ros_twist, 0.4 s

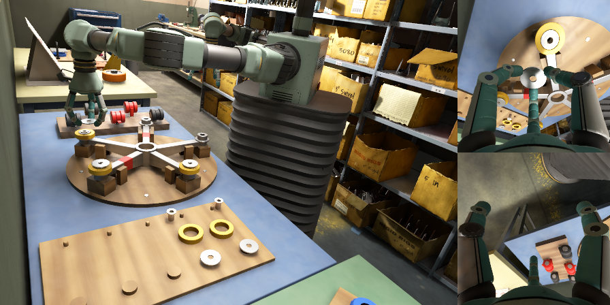R 428 -144 200, 0 0 -100, 0 100 0, 142, tips 0 -82 147, 71 41 147, -71 41 147. L 522 488 154, -1 0 -100, 53 -85 0, 40, tips 0 27 146, 25 -14 146, -24 -15 146. Base. Camera -177 1191 523, 29 -86 -42, -92 -37 12

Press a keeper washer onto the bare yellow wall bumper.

right_twist: {linear: {x: 0.001, y: -0.001, z: 0.000}, angular: {x: 0.00, y: 0.00, z: 0.00}}
right_gripper: {position: 0.142}
right_thumb: {thumb_x: 0.000, thumb_y: 0.000, thumb_z: 0.000}
right_index: {index_x: 0.000, index_y: 0.000, index_z: 0.000}
right_middle: {middle_x: 0.000, middle_y: 0.000, middle_z: 0.000}
left_twist: {linear: {x: 0.081, y: -0.047, z: -0.065}, angular: {x: 0.00, y: 0.00, z: 0.00}}
left_gripper: {position: 0.026}
left_thumb: {thumb_x: 0.000, thumb_y: 0.000, thumb_z: 0.000}
left_index: {index_x: 0.000, index_y: 0.000, index_z: 0.000}
left_middle: {middle_x: 0.000, middle_y: 0.000, middle_z: 0.000}
cmd_vel: {linear: {x: 0.000, y: 0.000}, angular: {z: 0.000}}
